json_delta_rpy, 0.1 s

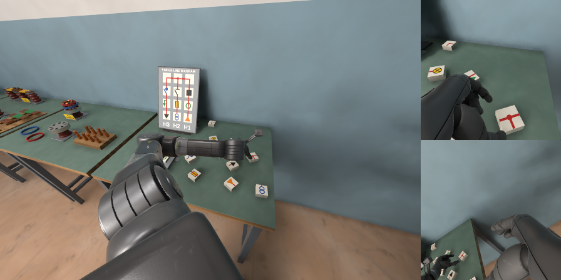R 460 -61 372, -22 87 -45, 97 14 -20, 96, tips 15 -12 123, 21 106 124, 4 106 125, -13 107 122, -28 104 102. L 453 389 58, 55 -17 -82, -30 -95 0, 34, tips 15 -13 124, 15 -81 126, 7 -44 74, -10 -40 66, -21 -39 60. Base. Head 57 39. Camera 56 73 547, 40 65 -64, 84 -54 -3

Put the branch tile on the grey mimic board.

{"left": {"position": {"x": 8.7, "y": -2.6, "z": -5.9}, "grip": 0.42}}
